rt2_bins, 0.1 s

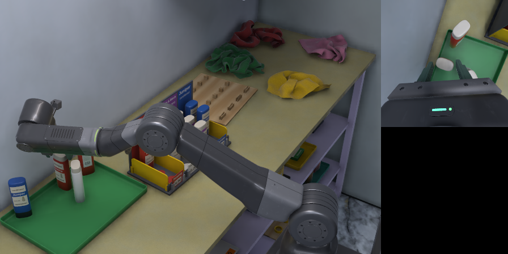R 814 127 134, 17 -39 -91, -92 -40 0, 56. Base. Camera -276 1054 1212, 45 -68 -58, -83 -56 0

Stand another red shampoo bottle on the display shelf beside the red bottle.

0 128 128 128 128 128 128 164 128 128 128
